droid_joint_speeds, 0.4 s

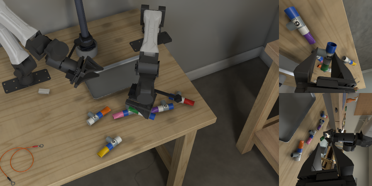R joints 31 -31 144 4 68 70, 282 -50 978, 52 74 -43, 11 44 89, 35. L joints 31 40 63 75 82 -103, 467 80 867, -3 -15 -99, 73 -68 8, 45. Camera 1245 -395 2139, -54 30 -78, 44 90 4

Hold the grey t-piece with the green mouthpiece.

[0.19, 0.53, -0.07, -0.49, 0.16, 0.09, 0.53, -0.07, -0.81, 0.97, -0.28, -0.58, 0.32, 0.46]
